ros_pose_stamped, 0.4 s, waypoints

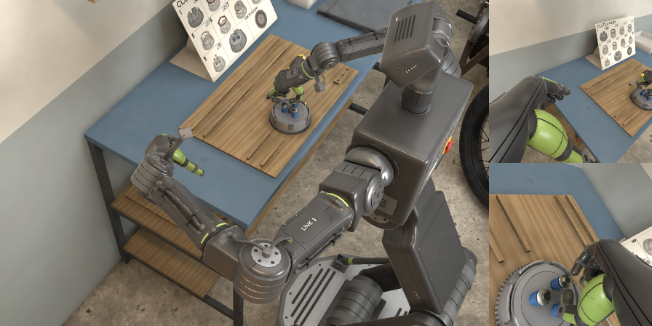R 449 -219 75, 4 -3 -100, 86 51 2, 11, tips 17 28 106, 17 66 108, 7 44 74, -10 39 65, -22 39 59. L 424 306 358, -21 -61 -77, -94 33 -1, 96, tips 15 12 123, 21 -106 124, 4 -106 125, -13 -107 122, -28 -104 102. Base. Camera -167 980 1434, 34 -53 -78, -84 -55 1
right_pose: {position: {x: 0.4489, y: -0.2186, z: 0.0752}, orientation: {x: 0.495, y: 0.869, z: -0.003, w: 0.025}}
right_gripper: {position: 0.0114}
right_thumb: {thumb_x: 0.0171, thumb_y: 0.0284, thumb_z: 0.1062}
right_index: {index_x: 0.0173, index_y: 0.0660, index_z: 0.1079}
right_middle: {middle_x: 0.0065, middle_y: 0.0437, middle_z: 0.0737}
right_ring: {ring_x: -0.0100, ring_y: 0.0392, ring_z: 0.0650}
right_little: {little_x: -0.0217, little_y: 0.0393, little_z: 0.0592}
left_pose: {position: {x: 0.4245, y: 0.3056, z: 0.3581}, orientation: {x: 0.542, y: -0.768, z: 0.200, w: 0.277}}
left_gripper: {position: 0.0960}
left_thumb: {thumb_x: 0.0150, thumb_y: 0.0120, thumb_z: 0.1231}
left_index: {index_x: 0.0211, index_y: -0.1057, index_z: 0.1242}
left_middle: {middle_x: 0.0040, middle_y: -0.1062, middle_z: 0.1253}
left_ring: {ring_x: -0.0125, ring_y: -0.1069, ring_z: 0.1215}
left_little: {little_x: -0.0281, little_y: -0.1044, little_z: 0.1022}
base: {forward: 0.0000, left: 0.0000, turn_left: 0.000}

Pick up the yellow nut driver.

right_pose: {position: {x: 0.4483, y: -0.2188, z: 0.1254}, orientation: {x: 0.495, y: 0.869, z: -0.003, w: 0.025}}
right_gripper: {position: 0.0113}
right_thumb: {thumb_x: 0.0171, thumb_y: 0.0289, thumb_z: 0.1060}
right_index: {index_x: 0.0172, index_y: 0.0659, index_z: 0.1078}
right_middle: {middle_x: 0.0065, middle_y: 0.0438, middle_z: 0.0737}
right_ring: {ring_x: -0.0100, ring_y: 0.0402, ring_z: 0.0655}
right_little: {little_x: -0.0214, little_y: 0.0394, little_z: 0.0593}
left_pose: {position: {x: 0.4245, y: 0.3058, z: 0.3580}, orientation: {x: 0.542, y: -0.768, z: 0.200, w: 0.277}}
base: {forward: 0.0000, left: -0.0001, turn_left: 0.000}
